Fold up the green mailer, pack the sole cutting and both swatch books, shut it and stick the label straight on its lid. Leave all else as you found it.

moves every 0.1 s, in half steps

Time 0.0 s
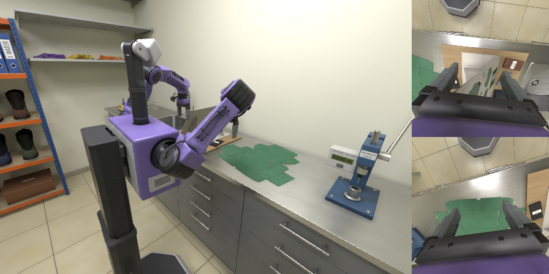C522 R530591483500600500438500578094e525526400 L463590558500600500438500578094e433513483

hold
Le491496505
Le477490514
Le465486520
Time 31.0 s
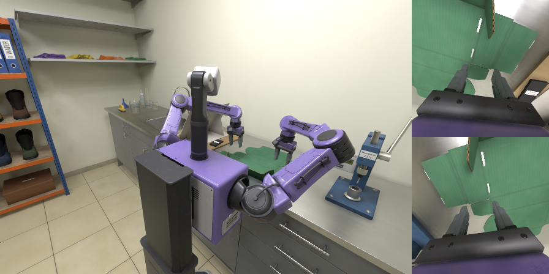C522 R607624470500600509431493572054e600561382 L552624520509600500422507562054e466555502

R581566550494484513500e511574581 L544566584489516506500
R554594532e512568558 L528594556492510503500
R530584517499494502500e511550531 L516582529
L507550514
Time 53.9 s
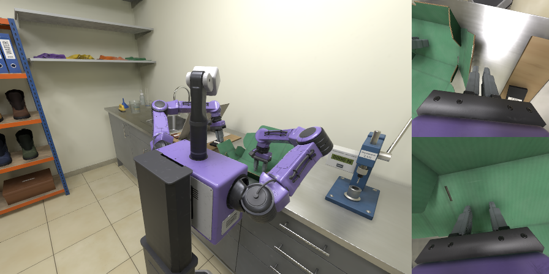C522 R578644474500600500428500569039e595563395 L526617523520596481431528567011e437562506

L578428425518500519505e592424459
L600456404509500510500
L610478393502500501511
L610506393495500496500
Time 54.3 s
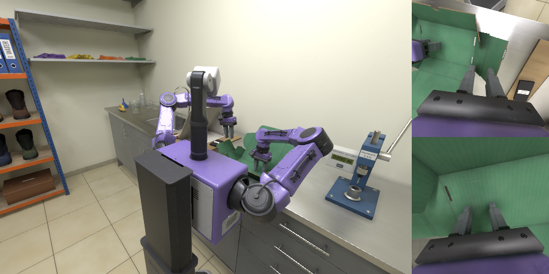C522 R578644474500600500428500569039e595563396 L540608510512599488429517568027e451552500

L602530400492500492510e578492486
L576568424e562510503
L553602449494500493500e546526515
L527634473e533536525
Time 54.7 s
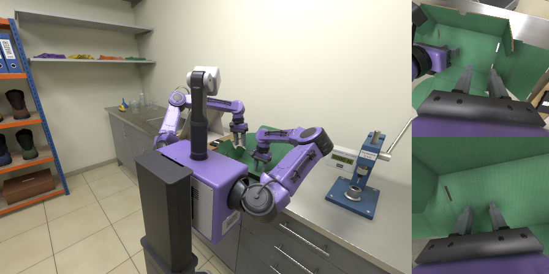C522 R578644474500600500428500569039e595563396 L554616496514598485429521568037e463551499

R503502499501500503500 L514650488e529542530
R507466488512500514500 L503634497502500501500e529536523
R515422476523502523500e540494413 L503606499505502504503
R527386464525502524500e540486393 L505572493512500512500
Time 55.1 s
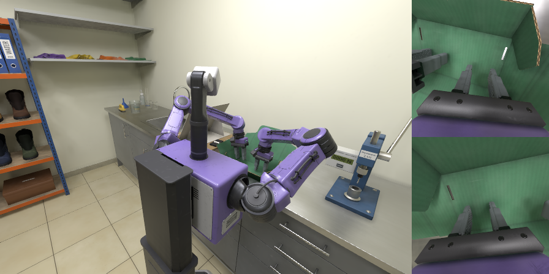C522 R579641473495600505428493569040e598563390 L556637495514598485429521568041e468557503

R536374452517502516504e527482398 L507550488520500519500
R550394441506500507500 L507532488524500521500
R564422432496500498508 L508524492522500520500
R581456419492500494500 L505516498515500515500
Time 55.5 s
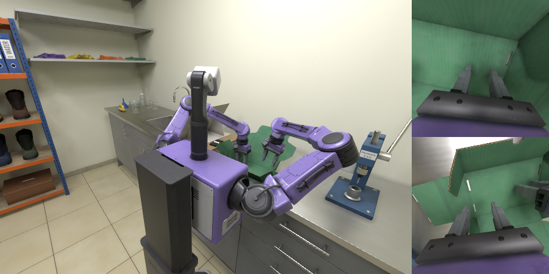C522 R586623464488599512429484569048e601560375 L557643493504600495428506569040e477556498

R592486407491500492504e515508419 L503512499509500508500
R595518402491500492500e522524418 L501510498505500504500
R593544405492500492503e525538422
R585572415e526548429 L501508498
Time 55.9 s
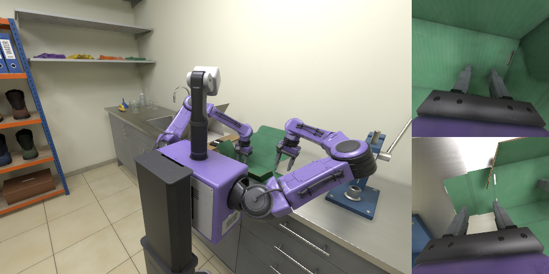C522 R601624450493599508429489569055e604563362 L557645493500600500428500569040e481555496

R573588427e524552440
R550572450e517540460
R527544473e509522480
Re505510493
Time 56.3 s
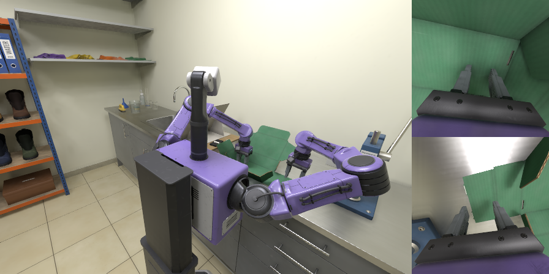C522 R610635441493600507429491569055e608569355 L557645493500600500428500569040e481555496

hold
hold
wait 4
R504500502
hold
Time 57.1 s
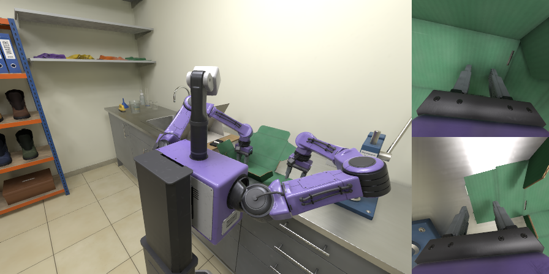C522 R611635441494600506429491570055e608570354 L557645493500600500428500569040e481555496

hold
R501502503
hold
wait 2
R501528498
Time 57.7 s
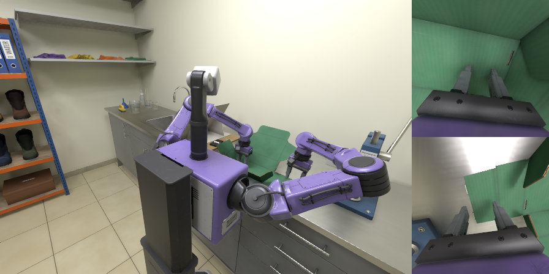C522 R611636441494600506429491570055e608570355 L557645493500600500428500569040e481555496

R499554497497498501500
R499562497 L499508497
R499548502
R492528508
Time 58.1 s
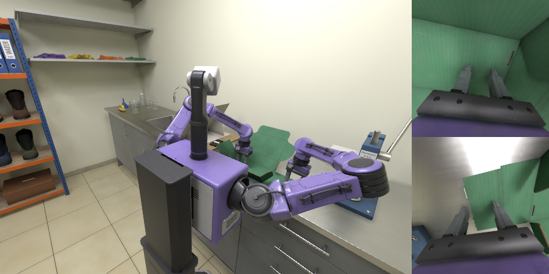C522 R611643441493600505428492569055e609572356 L557645493500600500428500569040e481555496

R486514513
R486504513
R489502510 L499508497
R494492508500500500500
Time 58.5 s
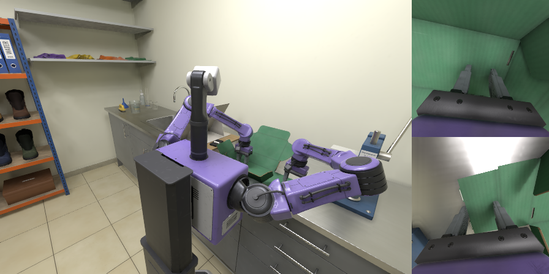C522 R609645442494600505428493569056e609571358 L557645493500600500428500569040e481555496

R495482507499500497500e497494503
R492464508494500493500e493484512
R492450509490500489500
R487440514483500484500
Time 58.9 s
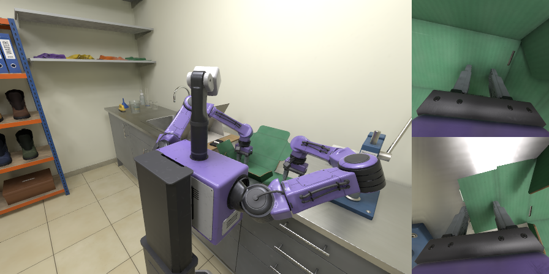C522 R609641442498600502428497569055e608569359 L557645493500600500428500569040e481555496

R483436519479500478500
R479432524477500477500
R475432528477500477500
R470434533479500478500
